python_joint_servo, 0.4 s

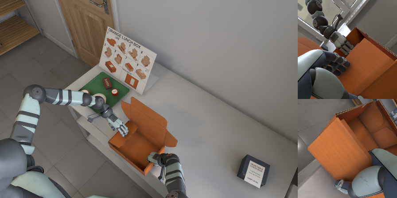R joints 101 27 41 83 12 -32 -111, 501 -109 14, 0 -2 -100, -5 100 -2, 6, tips 13 31 104, 18 49 104, 3 51 104, -11 49 102. L joints 109 41 39 92 1 -39 -103, 494 130 99, -3 -25 -97, -6 97 -24, 66, tips 13 0 105, 18 -79 105, 3 -78 105, -10 -79 103. Torso joints 681. Base. Camera 199 -331 1166, 44 37 -82, 64 -77 0
right.servo_j([1.756, 0.473, 0.710, 1.452, 0.212, -0.556, -1.943])
right.gripper.move(0.006)
right.move_thumb(0.013, 0.031, 0.104)
right.move_index(0.018, 0.049, 0.104)
right.move_middle(0.003, 0.051, 0.104)
right.move_ring(-0.011, 0.049, 0.102)
left.servo_j([1.906, 0.716, 0.681, 1.600, 0.022, -0.684, -1.798])
left.gripper.move(0.066)
left.move_thumb(0.013, 0.000, 0.105)
left.move_index(0.018, -0.079, 0.105)
left.move_middle(0.003, -0.078, 0.105)
left.move_ring(-0.010, -0.079, 0.103)
torso.move(0.681)
base.move(0.000, 0.000, 0.000)

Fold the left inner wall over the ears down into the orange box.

right.servo_j([1.745, 0.470, 0.706, 1.447, 0.212, -0.554, -1.947])
right.gripper.move(0.000)
right.move_thumb(0.013, 0.040, 0.101)
right.move_index(0.017, 0.043, 0.103)
right.move_ring(-0.011, 0.048, 0.102)
left.servo_j([1.924, 0.569, 0.633, 1.615, 0.127, -0.535, -1.814])
left.move_thumb(0.013, 0.001, 0.105)
left.move_index(0.017, -0.079, 0.105)
left.move_middle(0.004, -0.078, 0.105)
